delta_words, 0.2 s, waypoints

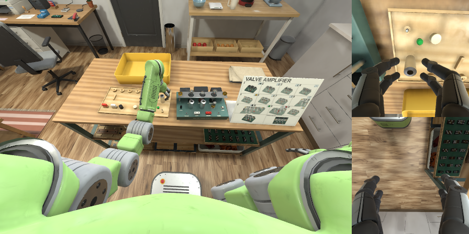R 600 609 92, 0 100 0, 1 0 100, 126, tips 18 -74 147, 18 74 147, -18 74 147, -18 -74 147. L -99 611 531, 2 99 17, -100 0 8, 46, tips 18 31 147, 18 -31 147, -18 -31 147, -18 31 147. Base. Camera 1478, 0 86 52, 100 0 0

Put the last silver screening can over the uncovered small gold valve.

R right 0i500500500m500500500r500500500 L right 1 down 22 tipaway 0 open 1t500501500i500500500m500500500r500500500 B500500500
